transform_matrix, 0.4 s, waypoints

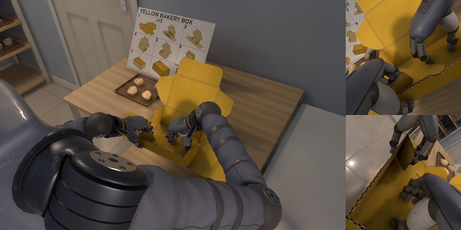R 501 -49 798, 11 2 -99, -3 100 2, 41, tips 15 19 124, 21 74 125, 4 75 126, -13 75 122, -28 77 110. L 439 58 814, 18 -10 -98, -98 -3 -18, 32, tips 15 -23 124, 21 -70 125, 4 -71 125, -12 -70 122, -28 -72 110. Base. Camera -24 -417 1500, 60 45 -66, 56 -82 -5
right matrix: -0.993 -0.027 0.111 0.501 -0.025 1.000 0.018 -0.049 -0.111 0.015 -0.994 0.798; gripper: 0.041; thumb: 0.015 0.019 0.124; index: 0.021 0.074 0.125; middle: 0.004 0.075 0.126; ring: -0.013 0.075 0.122; little: -0.028 0.077 0.110
left matrix: 0.008 -0.984 0.180 0.439 -0.995 -0.026 -0.098 0.058 0.101 -0.178 -0.979 0.814; gripper: 0.032; thumb: 0.015 -0.023 0.124; index: 0.021 -0.070 0.125; middle: 0.004 -0.071 0.125; ring: -0.012 -0.070 0.122; little: -0.028 -0.072 0.110
base: 0.000 0.000 0.000

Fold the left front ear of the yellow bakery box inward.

right matrix: -0.994 -0.023 0.105 0.501 -0.023 1.000 0.001 -0.053 -0.105 -0.001 -0.994 0.783; gripper: 0.049; thumb: 0.016 0.014 0.125; index: 0.021 0.079 0.126; ring: -0.012 0.076 0.122; little: -0.028 0.078 0.110
left matrix: 0.008 -0.984 0.177 0.434 -0.995 -0.026 -0.098 0.048 0.101 -0.175 -0.979 0.812; gripper: 0.023; thumb: 0.015 -0.030 0.123; index: 0.021 -0.065 0.124; middle: 0.004 -0.070 0.125; ring: -0.012 -0.065 0.122; little: -0.028 -0.069 0.110
